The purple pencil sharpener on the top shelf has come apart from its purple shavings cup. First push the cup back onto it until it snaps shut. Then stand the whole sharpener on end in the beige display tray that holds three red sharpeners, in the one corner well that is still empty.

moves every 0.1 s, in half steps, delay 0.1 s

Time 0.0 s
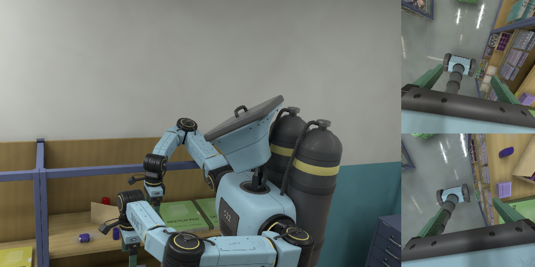C517 R469688584499600500464500593110e495620653 L461691512500600500464500593110e504639450

hold
E490498
E465492
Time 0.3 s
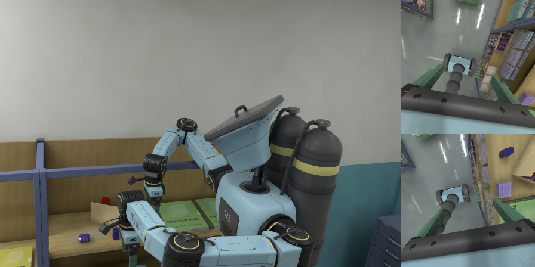C517 R469688584499600500464500593110e495620653 L461691512500600500464500593110e504639450

E432485
E403479
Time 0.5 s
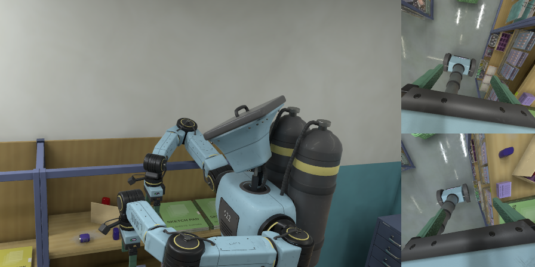C517 R469688584499600500464500593110e495620653 L461691512500600500464500593110e504639450

E391476
E399478
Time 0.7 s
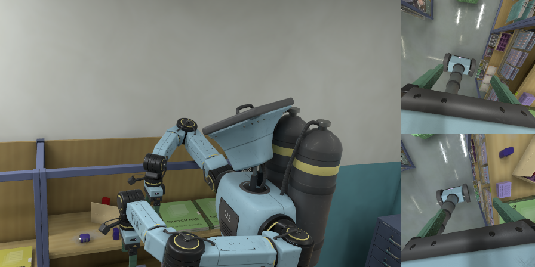C517 R469688584499600500464500593110e495620653 L461691512500600500464500593110e504639450

E427484
hold
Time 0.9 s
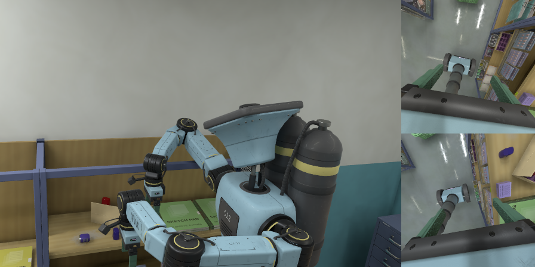C517 R470688584499600500464500593110e495620653 L461691511500600500464500593110e504639450

hold
hold
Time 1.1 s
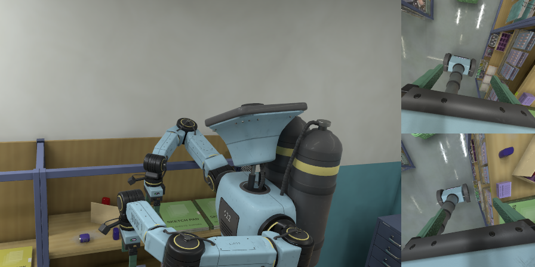C517 R470688584499600500464500593110e495620653 L461691511500600500464500593110e504639450

hold
hold
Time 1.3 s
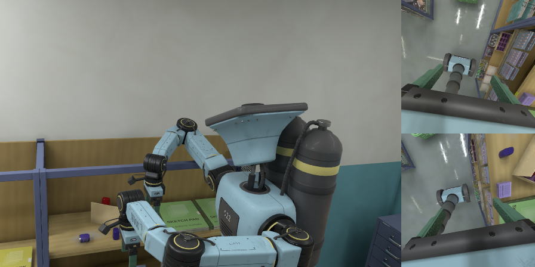C517 R470688584499600500464500593110e495620653 L461691511500600500464500593110e504639450

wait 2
R500496500 L500496500
R500482500e500482500 L500482500e500482500
R500466500e500464500 L500464500e500464500
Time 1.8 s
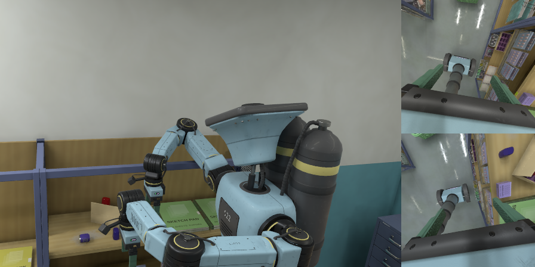C517 R470687584499600500464500593110e495620653 L461691511500600500464500593110e504639450

R500456500e500456500 L500456500e500456500
R500460500e500458500 L500462500e500460500
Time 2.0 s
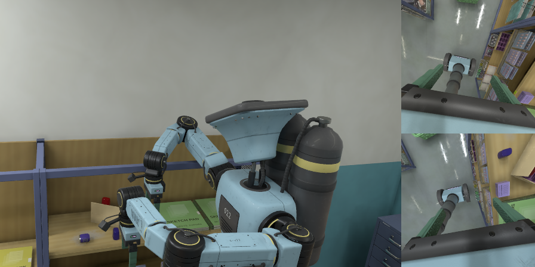C517 R469684584499600500464500593110e495616653 L461687512500600500464500593110e504635450

R500474500e498470499 L500474500e500472500
hold
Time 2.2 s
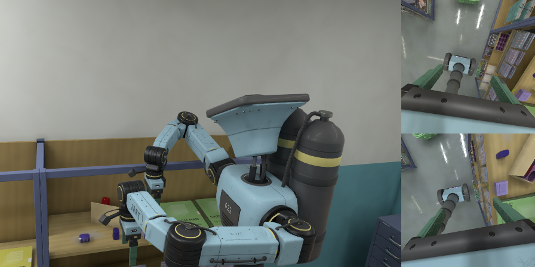C517 R470679584499600500464500593110e495611653 L461682511500600500464500593110e504631450

hold
hold
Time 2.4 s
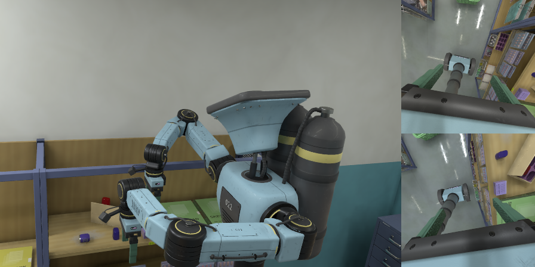C517 R470678584499600500464500593110e495610653 L461681512500600500464500593110e504629450

hold
R500498500
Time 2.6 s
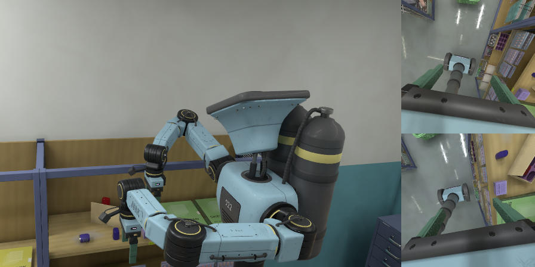C517 R470678584499600500464500593110e495610653 L461681512500600500464500593110e504629450

hold
R499496497498502499500
R503488492496504500500e504494500
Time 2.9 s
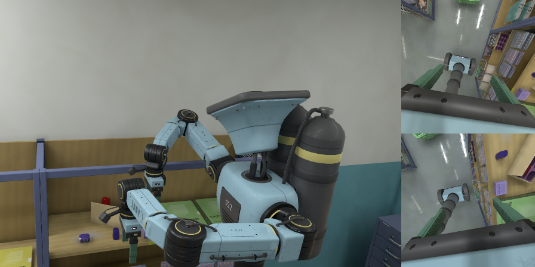C517 R470678584499600500464500593110e495610653 L461681511500600500464500593110e504629450

R505476484491506499500e511488502
R506466475485510498500e515482502
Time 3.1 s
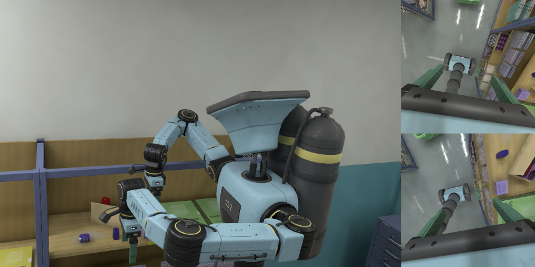C517 R470677583500600498465501594110e496610653 L461681512500600500464500593110e504629450

R507456469480514497500e521478504
R510446466476516497500e529476506
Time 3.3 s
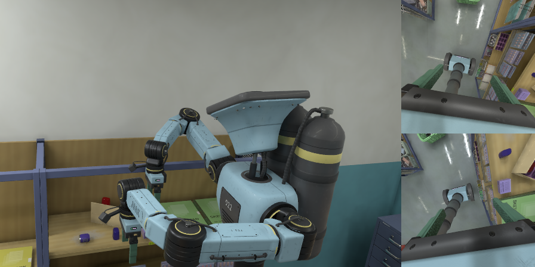C517 R470673580500600493468507595110e497608653 L461681511500600500464500593110e504629450

R513434461474518496500e532476509
R515424457470522495500e538476507
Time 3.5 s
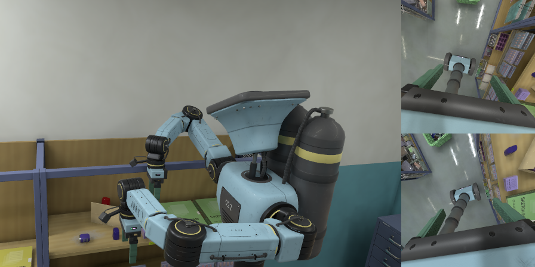C517 R471667577500599484474515595110e500605654 L461681511500600500464500593110e504629450

R519418455465522495500e543480510
R520410456463522496500e549480509
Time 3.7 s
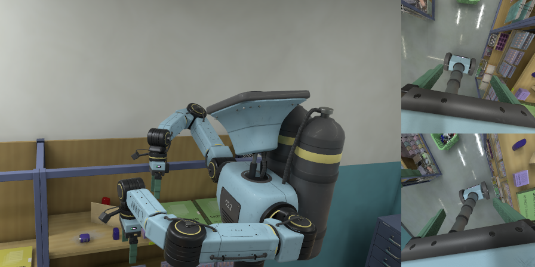C517 R473659572500596473483526595110e504602654 L461681511500600500464500593110e504629450

R519404458461522494500e552482511
R522404462461522494500e552490511
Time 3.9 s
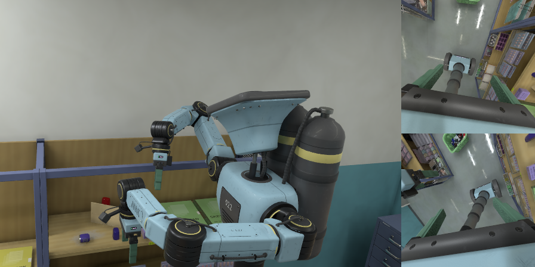C517 R475649567499592460491540591110e510600655 L461681511500600500464500593110e504629450

R524404465461520494500e549496512
R523408472464518494500e547498511
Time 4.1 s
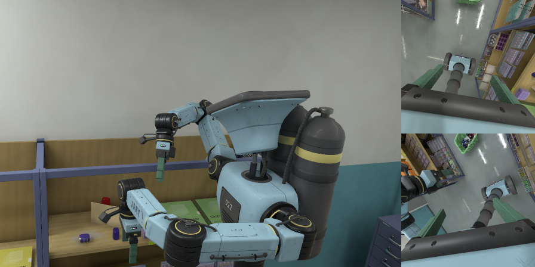C517 R478638563497585447499553585110e516598657 L461681511500600500464500593110e504629450

R521414478465514495500e543502510
R521424482470512495500e539504510
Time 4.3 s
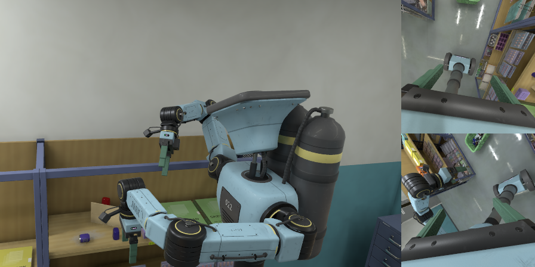C517 R480628560494577436506564577110e521598658 L461681511500600500464500593110e504629450

R517438487474510496500e531506507
R514452492480506497500e525506506
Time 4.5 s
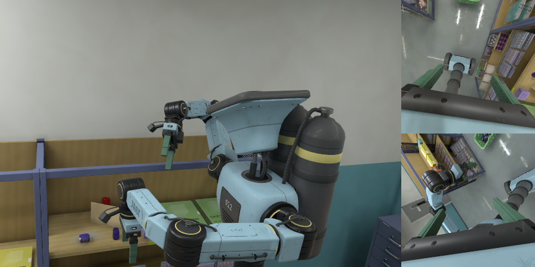C517 R483619558492569428511572568110e526598659 L461681512500600500464500593110e504629450

R509468496487504499500e517504503
R504484498
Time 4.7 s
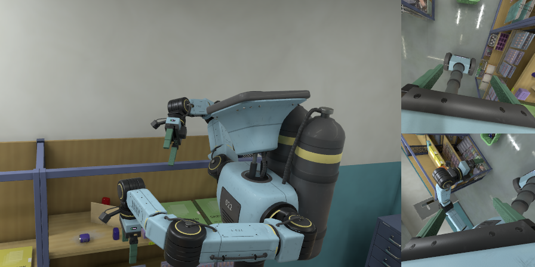C517 R484614557491563423513577562110e528599660 L461681511500600500464500593110e504629450

R501498498498500499500
hold
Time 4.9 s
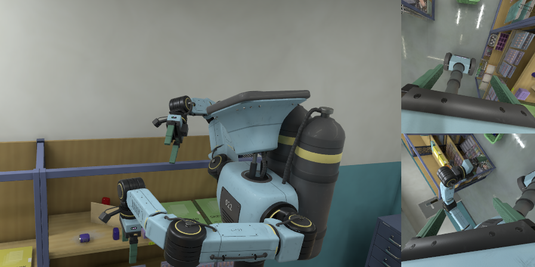C517 R485612557490561421514579559110e530599660 L461681512500600500464500593110e504629450

hold
hold
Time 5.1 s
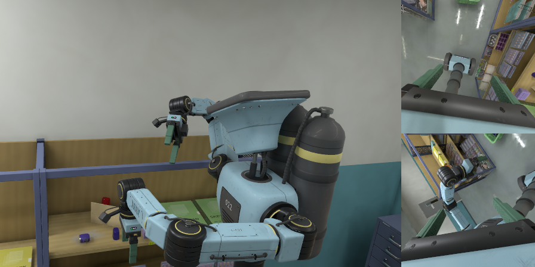C517 R485612556490561421514579559110e529599660 L461681511500600500464500593110e504629450

R500498500
R494492499496506500500
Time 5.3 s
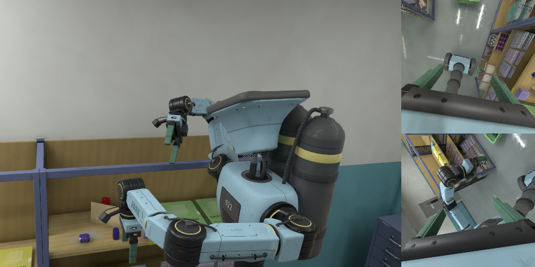C517 R485612556491561421514579559110e529599660 L461681512500600500464500593110e504629450

R485478498490514501500
R475462494483520501500
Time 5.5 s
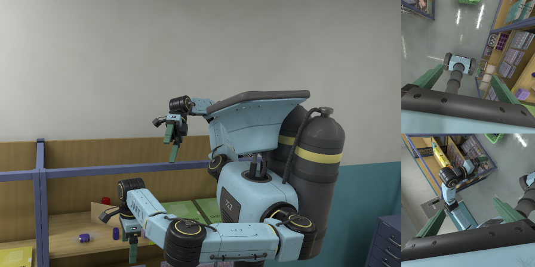C517 R484611556488559420516581557110e530599660 L461681511500600500464500593110e504629450

R467444493475528498500
R459426498466534498500
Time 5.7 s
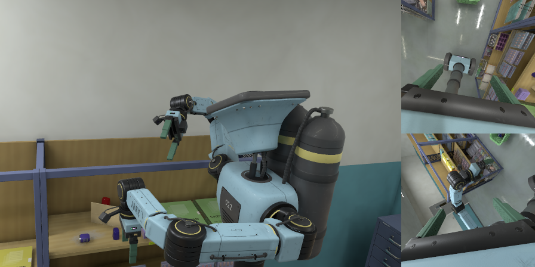C517 R481606556481553417521585549110e531599660 L461681512500600500464500593110e504629450

R456408506456538498500e529504502
R455388515446542499500e534506502
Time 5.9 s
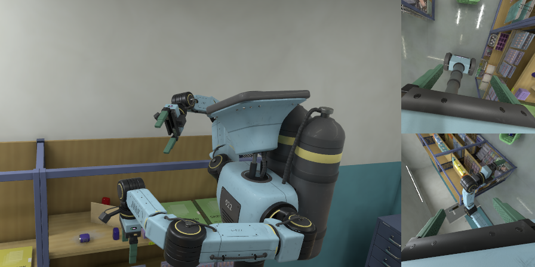C517 R476597556470541414527590533110e534598659 L461681511500600500464500593110e504629450

R459370528437542498500e539504501
R467354545429538500500e545504500
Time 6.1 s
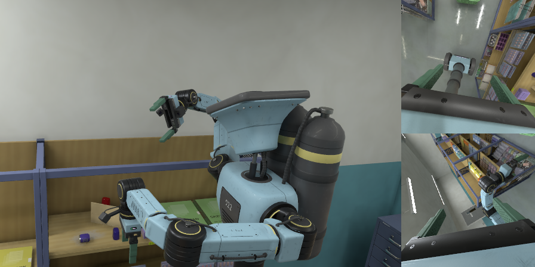C517 R471584558456523413531595509110e538598660 L461681512500600500464500593110e504629450

R479340564421534502500e550506499
R497334583416528506500e553510498
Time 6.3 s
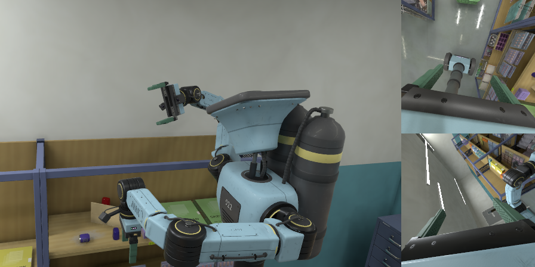C517 R468567563445498417530593478110e543599660 L461681511500600500464500593110e504629450

R518332603412520513500
R543336619410510519500
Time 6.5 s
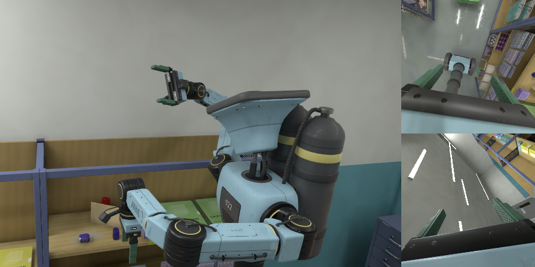C517 R469549573438471427524582447110e548600660 L461681511500600500464500593110e504629450

R565348633411502522500e555520495
R586368639415496527500e556520493
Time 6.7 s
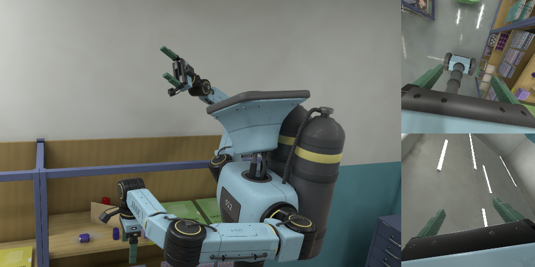C517 R475531587439444443517561422110e554602660 L461681511500600500464500593110e504629450

R604388639419490534500e552522492
R614410638428488540500e545522493
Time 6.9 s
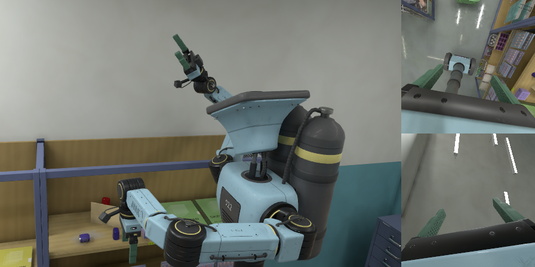C517 R485518602448423463514536408110e560604659 L461681512500600500464500593110e504629450

R618432628438484542500e542524493
R616454615447484540500e538522493
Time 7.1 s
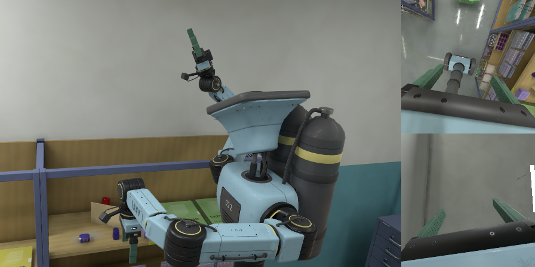C517 R498509617463409482515513402110e565607658 L461681511500600500464500593110e504629450

R607472597458484537500e530518493
R594484583467486534500e525518494
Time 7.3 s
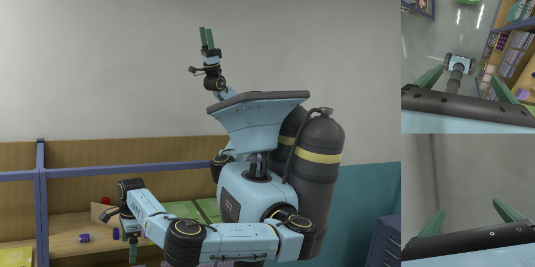C517 R510505629477403497521498402110e569609657 L461681512500600500464500593110e504629450

R576494564475490529500e519514496
R552498542483494520500e512508496
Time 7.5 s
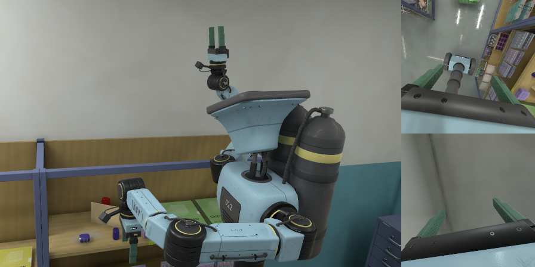C517 R520504637489401507527491404110e572612657 L461681511500600500464500593110e504629450

R530500524490496512500e507504497
R514500508e503502499
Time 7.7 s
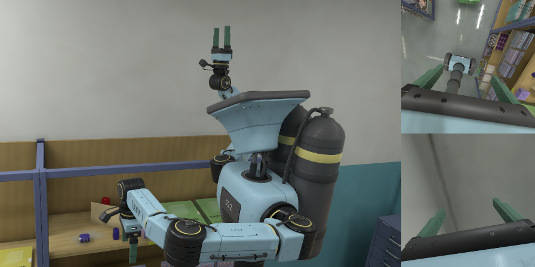C517 R525504641495401512530487405110e573613656 L461681512500600500464500593110e504629450

R502500501
hold
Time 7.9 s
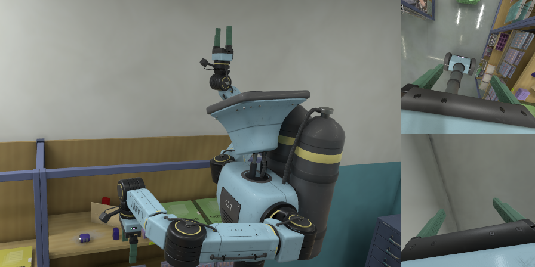C517 R526504641497401513530487406110e574613656 L461681511500600500464500593110e504629450

hold
R500500500498468503500e440528536
R500500500497432508500e390550559
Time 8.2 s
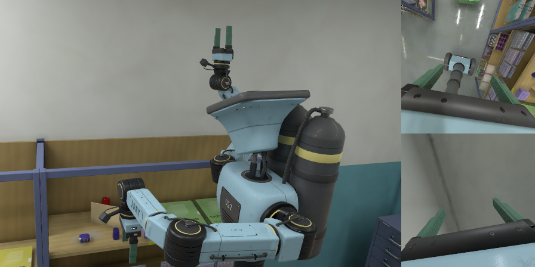C517 R526504641497401513530487406110e573613656 L461681512500600500464500593110e504629450

R496500502497412512500
R497500501497406512500
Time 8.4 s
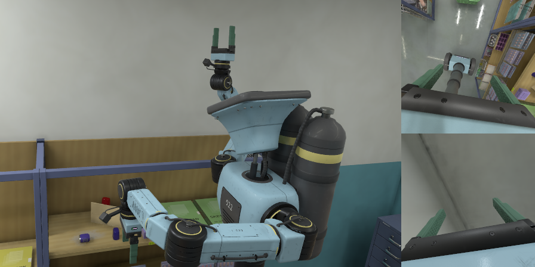C517 R526504641496401513553487416110e562618663 L461681511500600500464500593110e504629450

R504500498496404514500
R505500496496402514500
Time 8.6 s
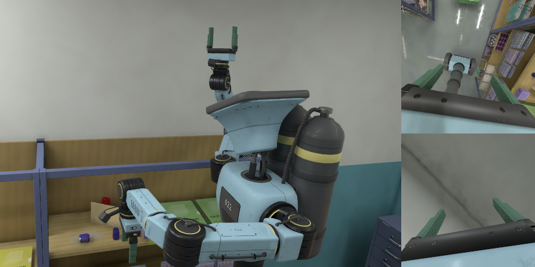C517 R525504642496401513580489440110e551622666 L461681512500600500464500593110e504629450

R501500498497406512500
R499500502496412510500e425510500
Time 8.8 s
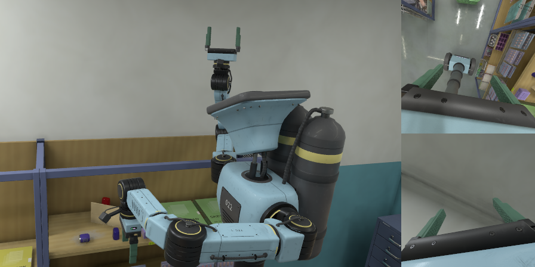C517 R526504641497401513596493474110e540624668 L461681511500600500464500593110e504629450

R499500502496422510500
R500500500496430510500
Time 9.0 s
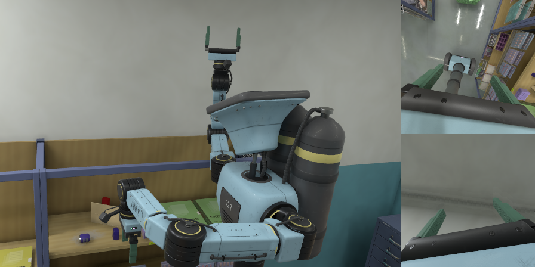C517 R526504641496401513600497508110e531625668 L461681512500600500464500593110e504629450

R501500498497446508500
R500500500500462504500
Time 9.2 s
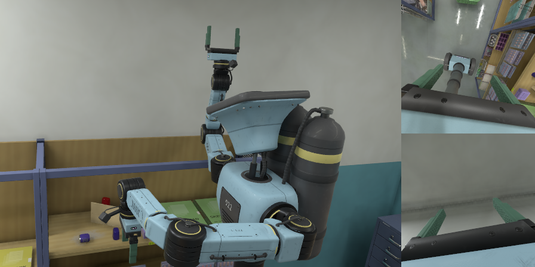C517 R526504641496401513594501535110e524625667 L461681512500600500464500593110e504629450

R501500503501480503500
R502500501499494502500
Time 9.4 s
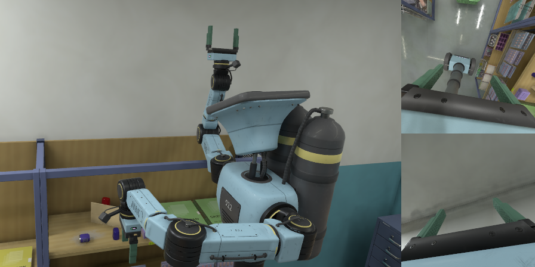C517 R526504641496401513587503549110e521625667 L461681511500600500464500593110e504629450

hold
hold
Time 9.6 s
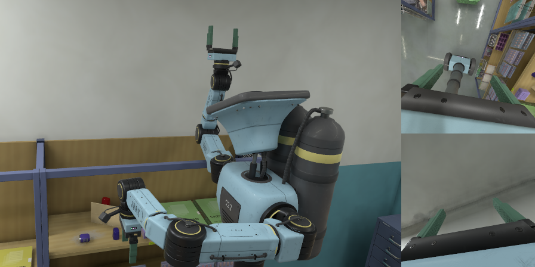C517 R526504642496401513586504551110e520626666 L461681512500600500464500593110e504629450

R490502505500494500500
R479506511497488501500
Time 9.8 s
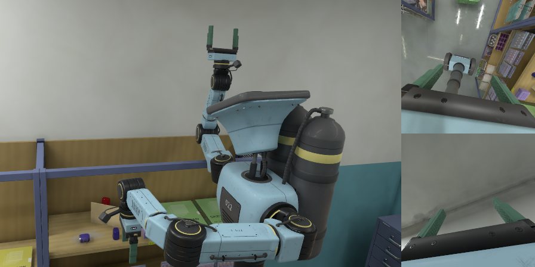C517 R526504641497401513586504551110e520625666 L461681511500600500464500593110e504629450

R473508509496484500500
R475506506497484501500
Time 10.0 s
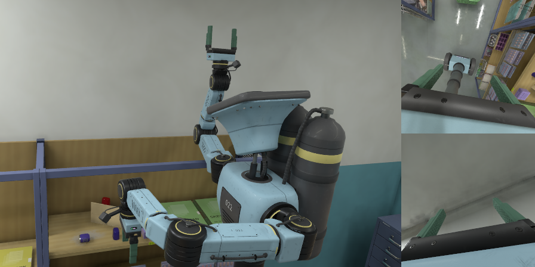C517 R524505643496401514583504555110e517626666 L461681511500600500464500593110e504629450

R486502503500490500500
R497500501500496500500
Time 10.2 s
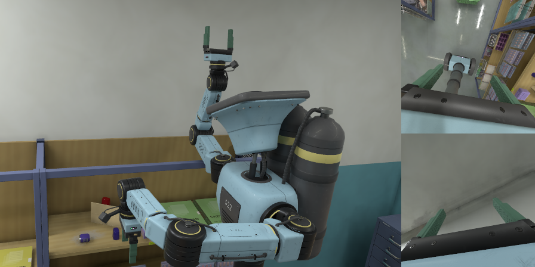C517 R521505643495401515580505560110e512627665 L461681512500600500464500593110e504629450

R502500501
hold
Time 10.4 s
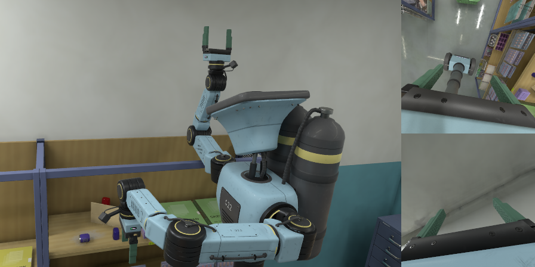C517 R520505643495401515579505561110e511627664 L461681511500600500464500593110e504629450

R497500501
R488502500498494499500
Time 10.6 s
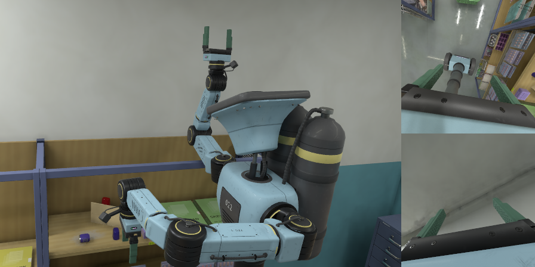C517 R521505643495401515579505561110e511627664 L461681512500600500464500593110e504629450

R481504500497488501500
R475504498497482501500e464504487
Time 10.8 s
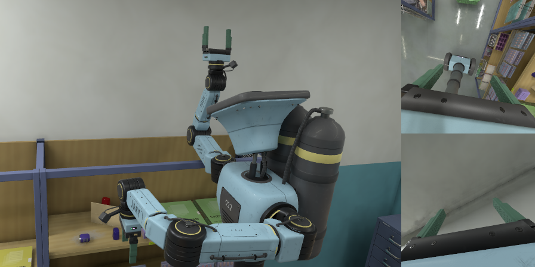C517 R520505643494401515578505563110e510628664 L461681511500600500464500593110e504629450

R468502494500478500500e464504487
R464500489500474500500e472502487
